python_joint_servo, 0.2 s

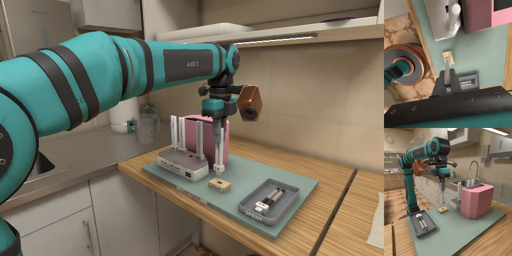R joints 14 1 87 0 92 101, 645 -149 184, 0 0 -100, 91 -42 -1, 11. Camera 20 -277 401, 91 31 -28, 32 -95 -2
arm.servo_j([0.251, 0.016, 1.515, 0.004, 1.612, 1.755])
arm.gripper.move(0.011)

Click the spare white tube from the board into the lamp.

arm.servo_j([0.166, 0.020, 1.470, 0.005, 1.652, 1.839])
arm.gripper.move(0.000)
